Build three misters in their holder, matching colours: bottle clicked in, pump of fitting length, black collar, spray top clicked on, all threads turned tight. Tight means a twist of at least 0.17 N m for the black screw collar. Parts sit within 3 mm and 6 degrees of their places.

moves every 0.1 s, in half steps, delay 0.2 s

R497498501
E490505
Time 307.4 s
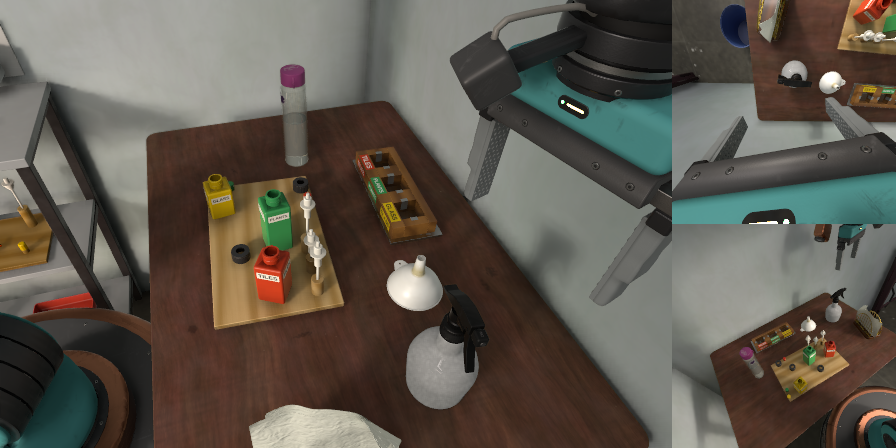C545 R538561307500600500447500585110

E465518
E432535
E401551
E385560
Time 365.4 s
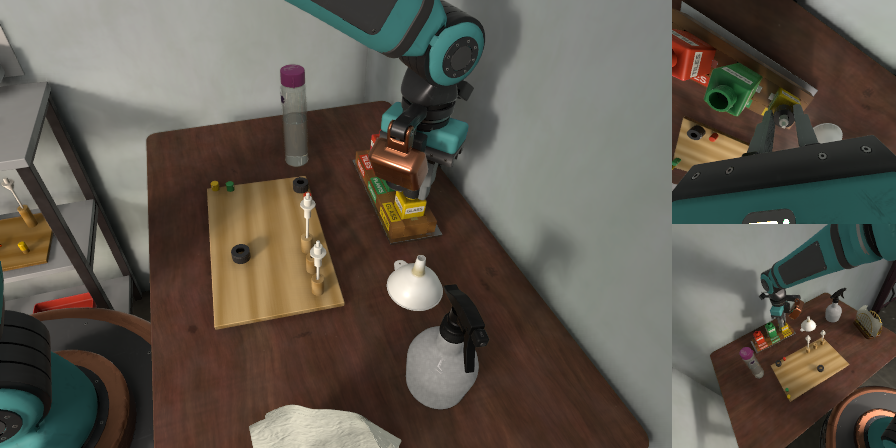C545 R532614383500600500581500442027

hold
hold
hold
hold
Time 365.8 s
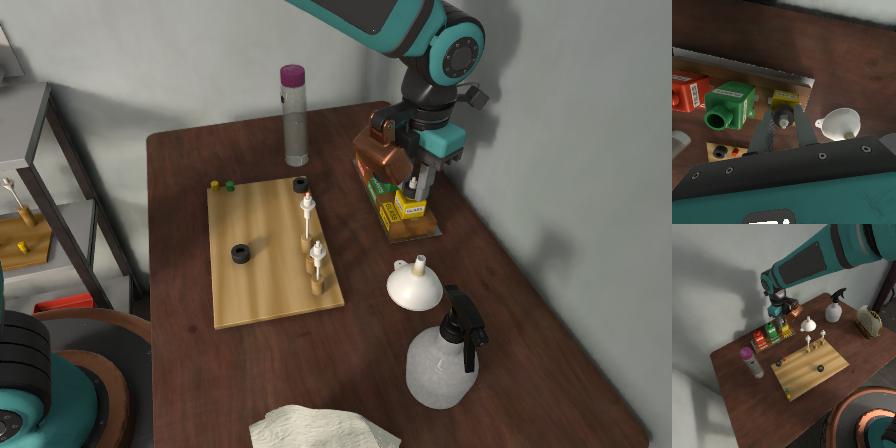C545 R532614383500600500564500423027

R498498499500500500514
hold
hold
hold
R497498500500486500500
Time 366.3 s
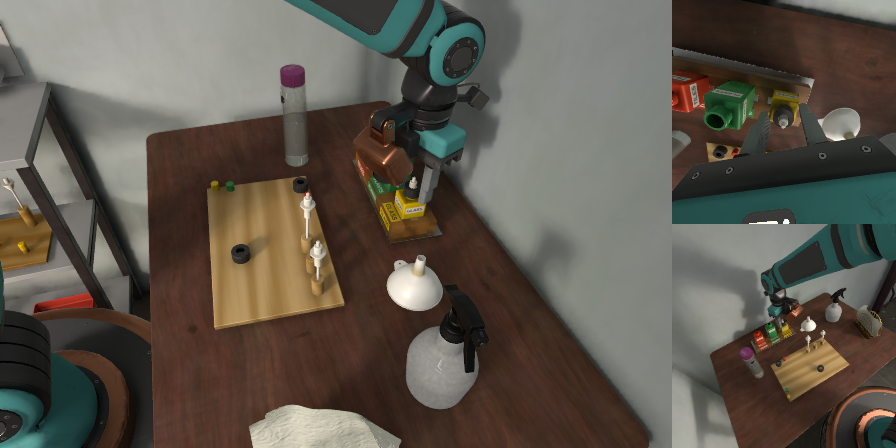C545 R532614383500600500564500423041

R497498500500462500500
R498498499500430500500
R500498500500398500500
R500498500500378500500
R498498501499366498500
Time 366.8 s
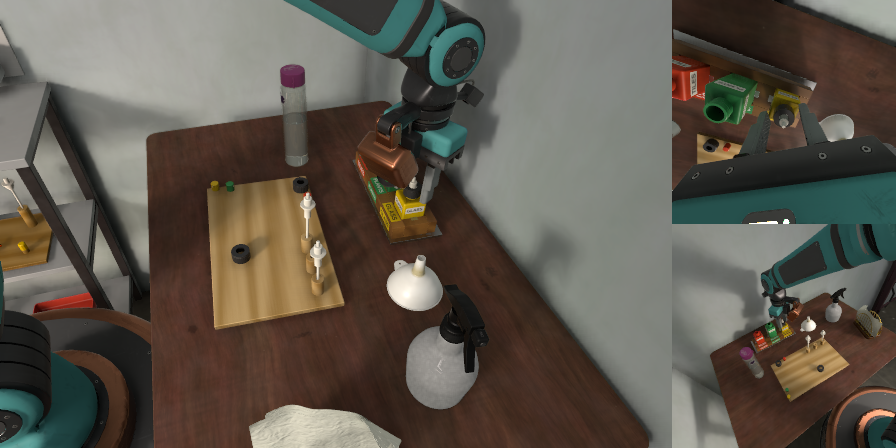C545 R532614383500600500577500436041

R497496499499364498500
R498496500500362498500
R498498500500362500500
R498498499500362500500
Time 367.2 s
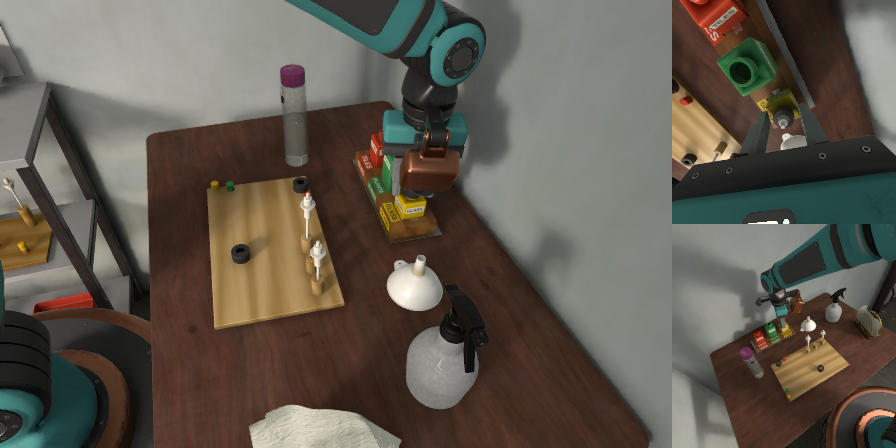C545 R532615383500600500600500507041

R498498499500362500500
R498496499500362500500
R499498498500362500500
R497498499502364499500
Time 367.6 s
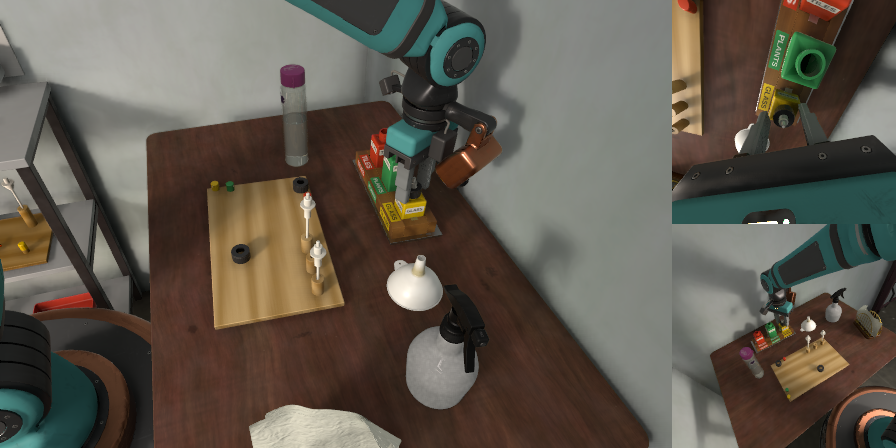C545 R532615383500600500563500578041

R498498501502374499500
R498496500502394500500
R498498500500424500500
R498498499500458500500
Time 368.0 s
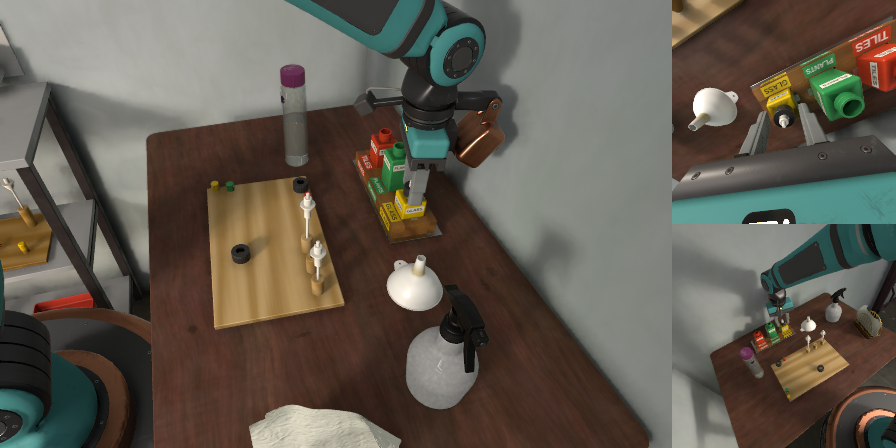C545 R532615383500600500487500599041

hold
hold
hold
hold
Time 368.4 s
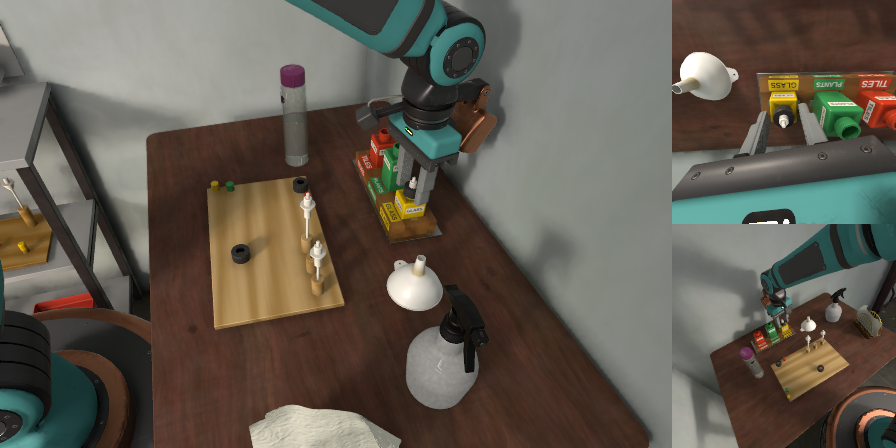C545 R531615383500600500455500589041

R500498500501500498485
hold
hold
R498498499
R498498499500514500500
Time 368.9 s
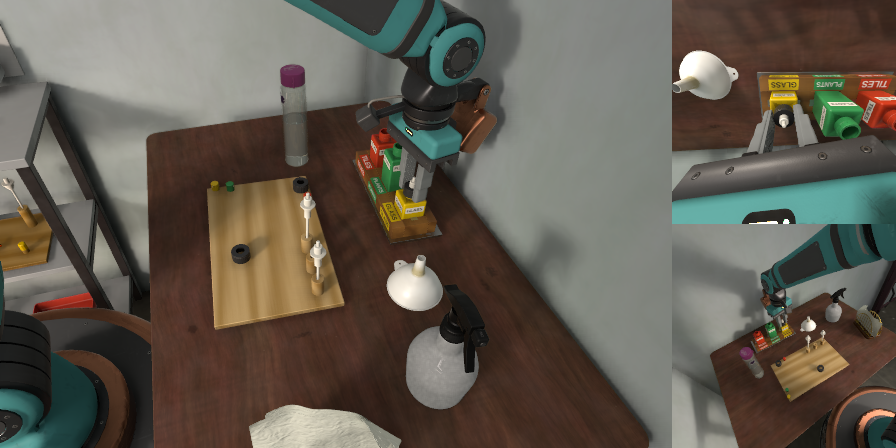C545 R532615383500600500455500589027

R498498499500538500500
R498498499500570500500
R498498499500602500500
R498498499500622500500
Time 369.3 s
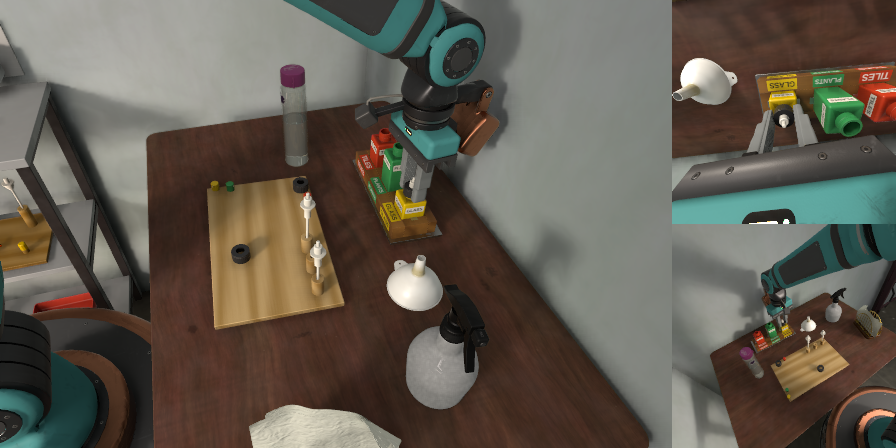C545 R532615383500600501466499594027

R498498500500634500500
R498498500498636500500
R498498501498638501500
R500498500500638500500
